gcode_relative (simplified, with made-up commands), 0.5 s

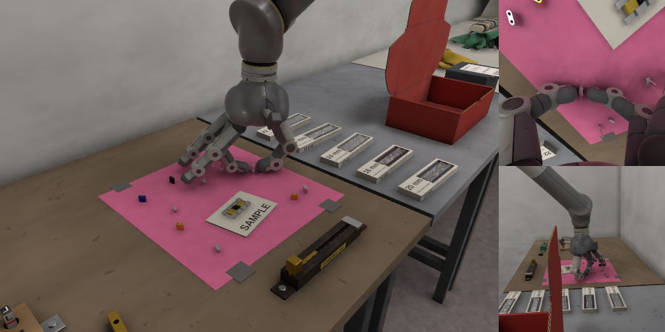R 680 49 7, 4 4 -100, 67 74 6, 13, tips 0 -19 158, 30 124 158, 0 17 160, -30 124 157. Base. Camera 316 577 379, 50 -71 -49, -82 -58 0

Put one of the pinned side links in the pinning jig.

G91 G1 X0.1 Y0.1 Z0.8 A0.0 B0.0 C0.0 S0.0
M100 (thumb) 0.0 6.5 0.0
M100 (middle) 0.0 -7.9 0.1
